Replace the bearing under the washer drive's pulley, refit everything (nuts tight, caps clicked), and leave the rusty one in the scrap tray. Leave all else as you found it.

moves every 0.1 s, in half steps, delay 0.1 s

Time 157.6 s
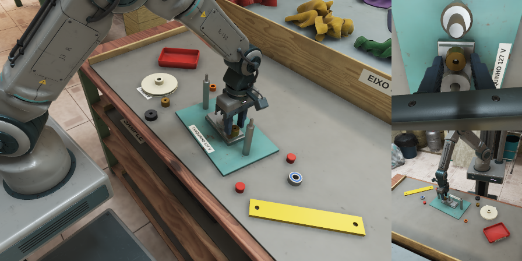C545 R533650404500600500409500459037e475533371

R501500502500604500500
R500500500500606500500e490496530
R499500498500582500500
R500500500500540500500
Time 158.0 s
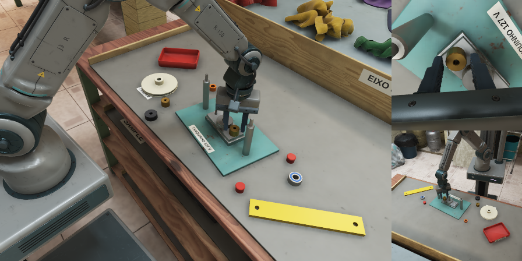C545 R533650404500600500406500534037e473533378

hold
hold
R499498498500498500463
hold
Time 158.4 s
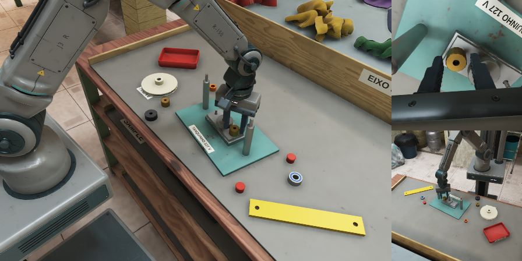C545 R533650404500600500410500543037e473533378

R500500500
hold
R498500501500478500500
R498500501500438500500
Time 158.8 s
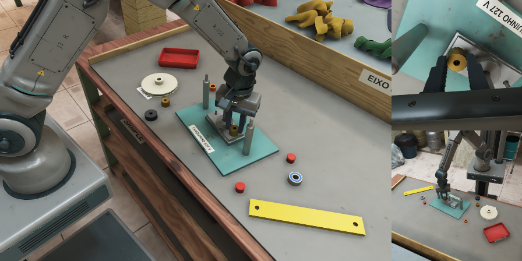C545 R533650404500600500409500542027e473532378

R498500501500410500500
R498500501500400500500
R498500501500398500500e514508463
R498500501500398500500
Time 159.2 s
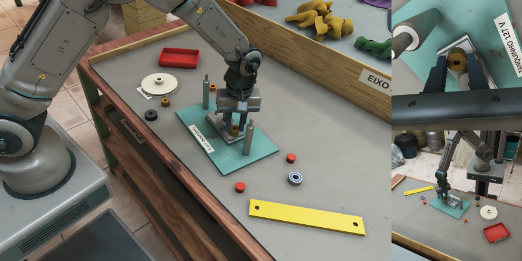C545 R533650404500600500401500487027e474533373

R498500501500398500500
R498500501500398500500
R498500501500398500500e512512463
R496500501499398498500
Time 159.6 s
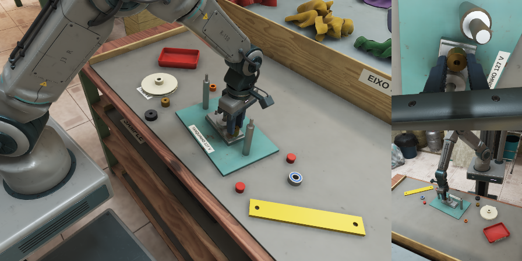C545 R533650404500600500436500423027e477535366

R496500501499420498510
R496500501500460500500
hold
hold
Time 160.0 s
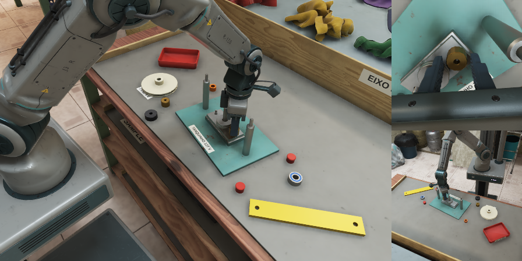C545 R533650404500600500486500401037e479537361

R502500499500522500500
R499500498500562500500e494494516
R500500500500590500500
R500500500500600500500
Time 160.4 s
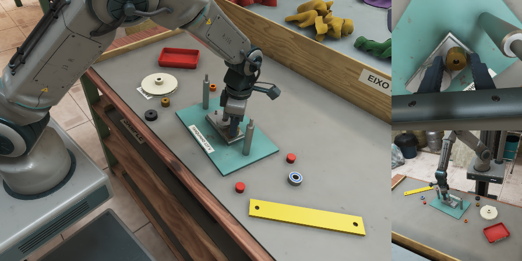C545 R533650404500600500466500406037e478536363

R500500500500600500500e489490533
R500500500500600500500
R499500498500602500500
R500498500500602500500
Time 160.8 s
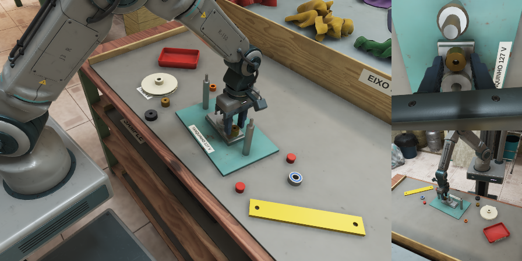C545 R533650404500600500407500462037e475533372

R500500500500600500500e491496528
R500500500500600500500
R500500500500578500500
R501498502500538500500
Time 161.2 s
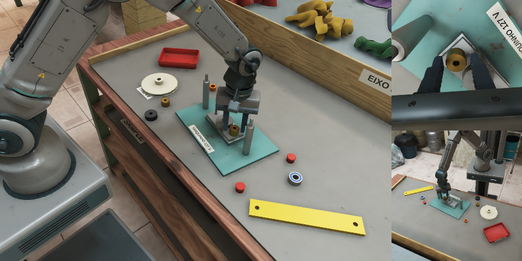C545 R533650404500600500404500527037e473533377

hold
hold
R500500500500500500463
hold
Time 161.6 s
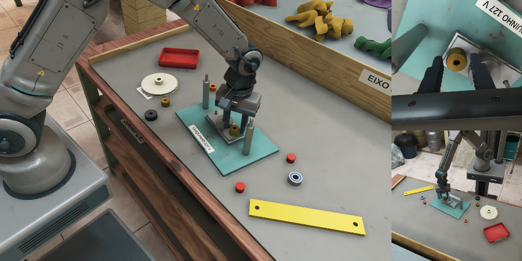C545 R533650404500600500410500543037e473533378

hold
hold
R498500499500476500500
R498500499500436500500
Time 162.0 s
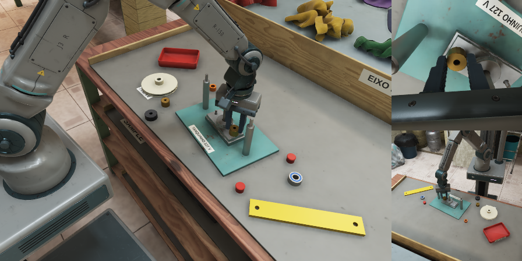C545 R533650404500600500409500541027e473533378

R498500501500410500500
R498500501500400500500e512506463
R498500501500398500500
R498500501500398500500
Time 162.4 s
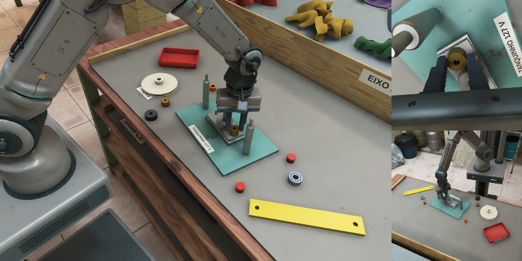C545 R533650404500600500403500478027e475534371

R498500501500398500500
R498500501500398500500e514510463
R498500499500398500500
R498500499500400500500
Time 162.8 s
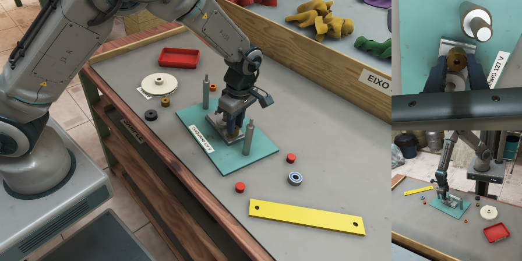C545 R533650404500600500437500422027e477535366

R498500499500422500500
R498500499500462500500
R498500501500490500500
hold
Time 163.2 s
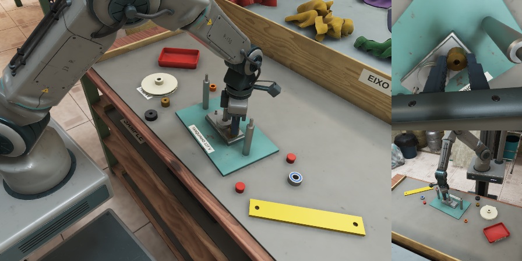C545 R533650404500600500486500401027e479537361

hold
R498500499500500500510
R498500499500500500509
R500500500
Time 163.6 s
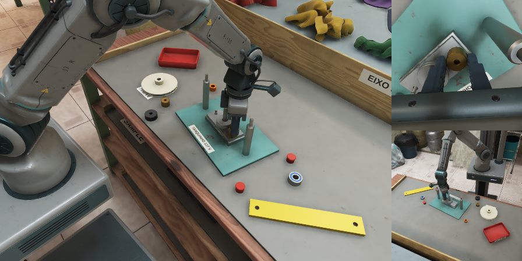C545 R533650404500600500487500401037e479537361

hold
R500502500500524500500e501500502
R500500500500564500500
R500500500501590502500
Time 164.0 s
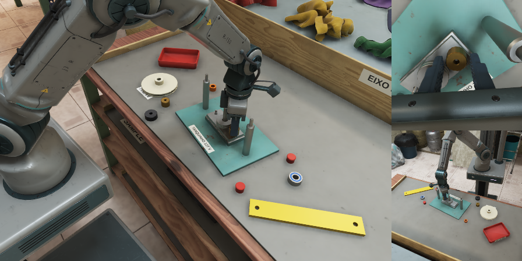C545 R533650404500600500474500403036e479536362

R501498502500600500500
R500500500500600500500e488490531
R500500500500600500500
R499500498500602500500
